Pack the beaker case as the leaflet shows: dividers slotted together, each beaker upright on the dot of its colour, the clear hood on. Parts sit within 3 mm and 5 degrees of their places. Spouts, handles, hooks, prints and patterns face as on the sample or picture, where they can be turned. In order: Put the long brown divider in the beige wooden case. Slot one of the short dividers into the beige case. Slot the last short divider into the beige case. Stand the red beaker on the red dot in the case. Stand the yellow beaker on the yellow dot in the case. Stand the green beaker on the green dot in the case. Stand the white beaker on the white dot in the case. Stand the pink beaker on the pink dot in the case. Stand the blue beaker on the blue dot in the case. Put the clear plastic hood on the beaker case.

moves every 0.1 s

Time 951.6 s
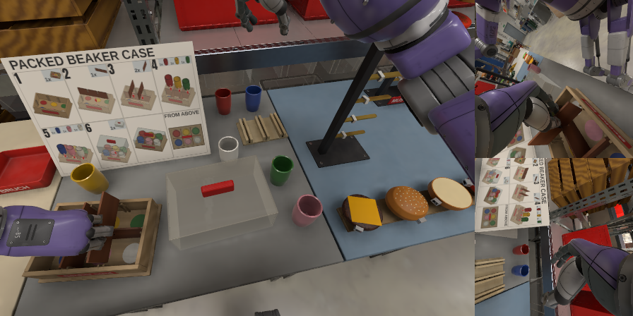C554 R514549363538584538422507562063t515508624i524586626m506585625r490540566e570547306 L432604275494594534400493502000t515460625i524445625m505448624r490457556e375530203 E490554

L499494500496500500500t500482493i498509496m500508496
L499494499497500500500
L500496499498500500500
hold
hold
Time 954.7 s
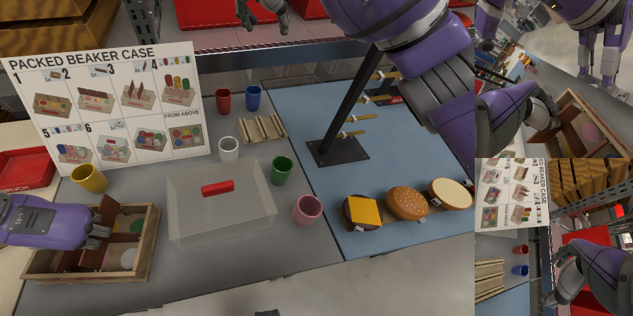C554 R514549363538584538422507562063t515508624i524586626m506585625r490540566e570547306 L432602273492598520400491504000t515461625i524446625m506447624r490457556e375534208 E490554

hold
hold
L501498497500499501500t501480492m500507497
L502497494501499501500
L502498494
hold
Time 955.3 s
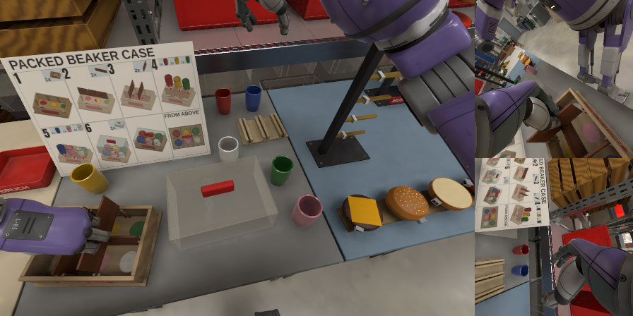C554 R514549363538584538422507562063t515508624i524586626m506585625r490540566e570547306 L432601271491597521401490503000t515461625i524446625m507447624r490457556e375532206 E490554

hold
hold
hold
L500500496501500500500
L500500493
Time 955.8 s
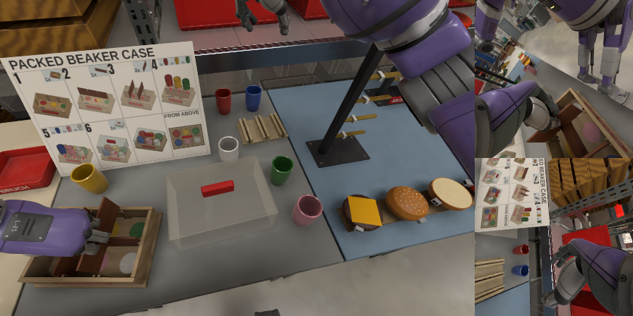C554 R514549363538584538422507562063t515508624i524586626m506585625r490540566e570547306 L433601271491597521401490503000t515461625i524446625m507447624r490457556e375532205 E490554

L500500495501500499500
hold
hold
hold
hold
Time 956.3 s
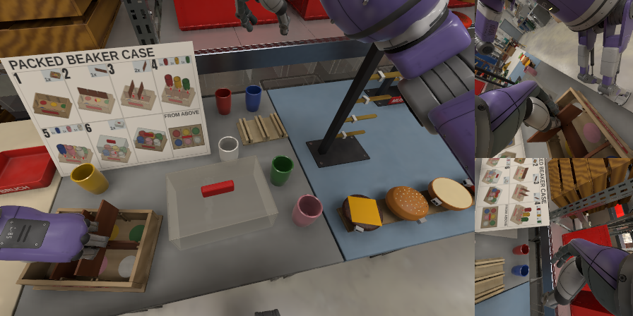C554 R514549363538584538422507562063t515508624i524586626m506585625r490540566e570547306 L433601269492597522400491503000t515461625i524446625m507447624r490457556e375530203 E490554

L500500496501501501500
L500500492502502501500
L500500494501502500500
hold
Lt502480492i497509496m499507497
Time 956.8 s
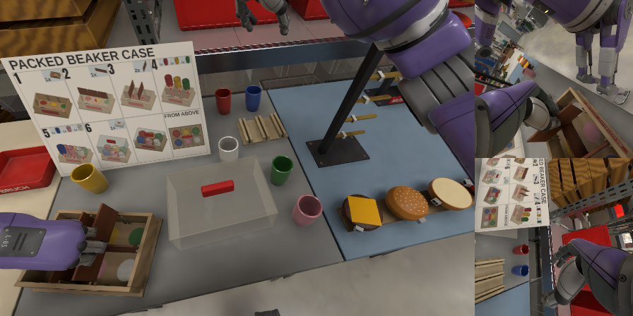C554 R514549363538584538422507562063t515508624i524586626m506585625r490540566e570547306 L432602268492597524401490505000t515461625i524446625m507447624r490457556e375529202 E490554

hold
hold
L500499499
L500500497500501500500e500502497
L500500495
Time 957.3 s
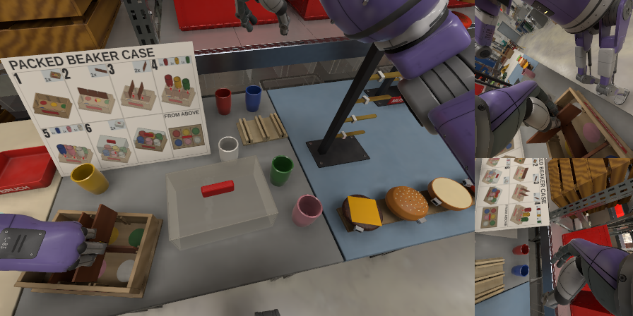C554 R513549363538584538422507562063t515508624i524586626m506585625r490540566e570547306 L432602267492597524401491506000t515461625i522446625m506447624r490457556e376529201 E490554

L501501494501502500500
L501502495500502501500
L500502498
L499502501498500500500
L499502502497500500500
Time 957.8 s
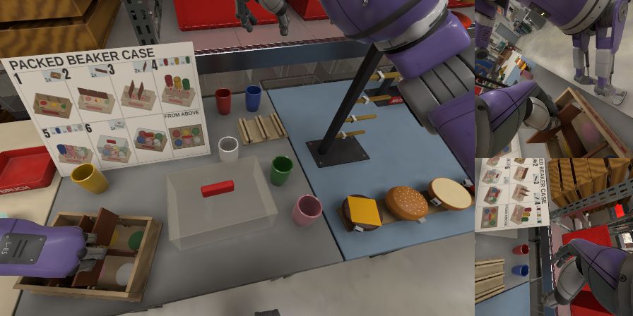C554 R513549363538584538422507562063t515508624i524586626m506585625r490540566e570547306 L432603266492597523401490508000t515460625i522446625m506447624r490457556e376529201 E490554

L500501502
L500502503498500500500
hold
L500502501498499500500
L500503501
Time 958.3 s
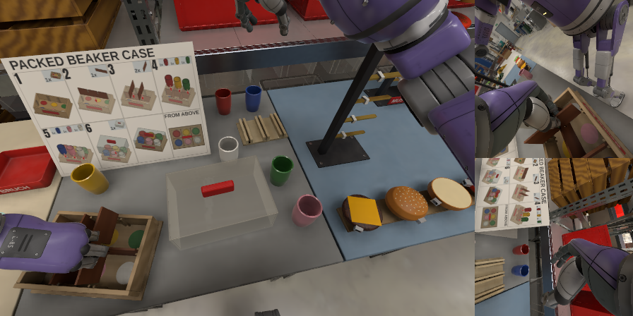C554 R514549363538584538422507562063t515508624i524586626m506585625r490540566e570547306 L433604266492598520401490508000t515460625i522446625m506447624r490457556e375531203 E490554

L500504501498500500500
hold
L500503501
L500502501
hold
hold
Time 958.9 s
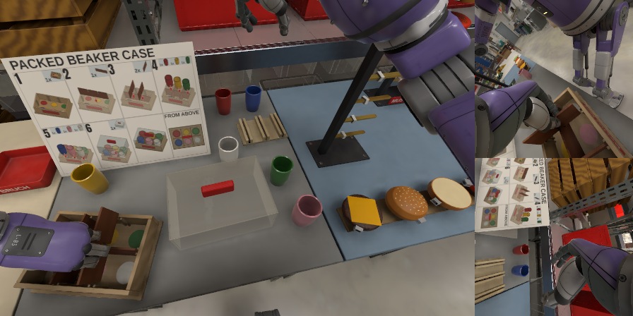C554 R513549363538584538422507562063t515508624i524586626m506585625r490540566e570547306 L433604266492598518401490508000t515460625i522446625m506447624r490457556e375532204 E490554

L500497501
L500492501
L500489500
L500489499
L500494499
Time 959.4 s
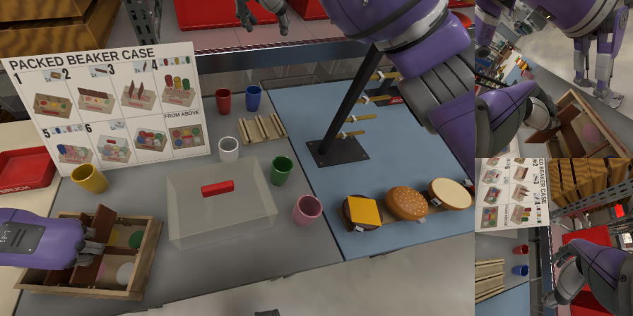C554 R514549363538584538422507562063t515508624i524586626m506585625r490540566e570547306 L433600266492598518401490508000t515460625i522446625m506447625r490457556e375531203 E490554

L500498500i500508496
hold
hold
hold
L500498499495502501500
L500497498491503501500
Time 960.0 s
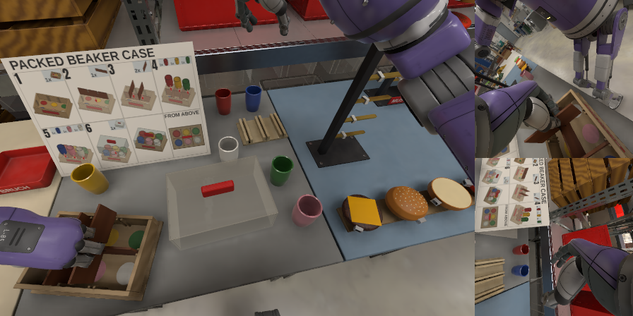C554 R513549363538584538422507562063t515508624i524586626m506585625r490540566e570547306 L433600266492598516401490509000t515460625i523446624m506447625r490457556e375532204 E490554

L501498499493502501500
hold
L500500500
hold
hold
